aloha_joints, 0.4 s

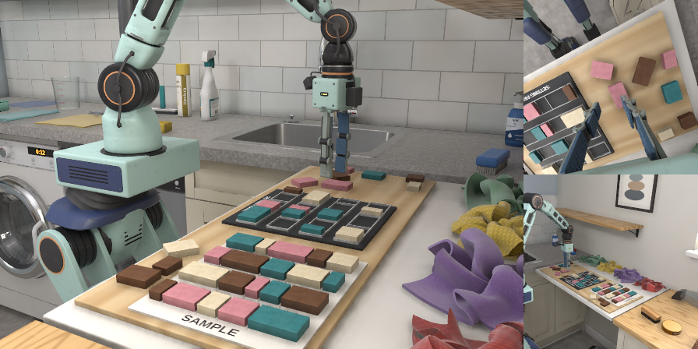R joints -18 23 -4 107 2 51 24, 477 115 66, 0 0 -100, 18 98 0, 47. Torso joints 347. Base. Camera 827 -864 325, -45 85 -26, 88 47 0
[-0.315, 0.394, -0.074, 1.864, 0.030, 0.885, 0.414, 0.34, 0.347, 0.000, 0.000, 0.000]

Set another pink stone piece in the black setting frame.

[-0.327, 0.427, -0.031, 1.857, 0.015, 0.853, 0.321, 0.34, 0.347, 0.000, 0.000, 0.000]
